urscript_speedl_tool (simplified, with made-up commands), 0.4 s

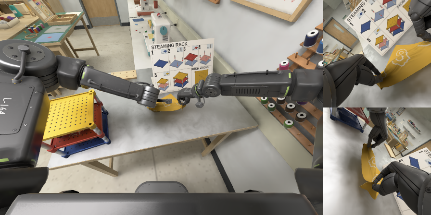R 108 461 383, 0 100 5, -82 -3 57, 0, tips 11 34 103, 14 45 104, 6 38 53, -8 36 47, -18 35 43. L -45 461 382, 0 100 5, 10 5 -99, 0, tips 12 -34 105, 14 -45 106, 5 -38 53, -8 -36 47, -18 -35 43. Base. Head 0 52. Camera 562, 0 79 61, 100 0 0

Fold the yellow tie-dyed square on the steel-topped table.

right: speedl(in_tool([0.043, -0.036, 0.047, -0.02, -0.02, 0.00]), a=5)
right: rq_move(255)
right: set_thumb([0.000, 0.000, 0.000])
right: set_index([0.000, 0.000, 0.000])
right: set_middle([0.000, 0.000, 0.000])
right: set_ring([0.000, 0.000, 0.000])
right: set_little([0.000, 0.000, 0.000])
left: speedl(in_tool([0.000, 0.058, 0.047, 0.02, 0.00, 0.07]), a=5)
left: rq_move(255)
left: set_thumb([0.000, 0.000, 0.000])
left: set_index([0.000, 0.000, 0.000])
left: set_middle([0.000, 0.000, 0.000])
left: set_ring([0.000, 0.000, 0.000])
left: set_little([0.000, 0.000, 0.000])
set_base([0.000, 0.000, 0.000])
set_head([0.00, 0.00])
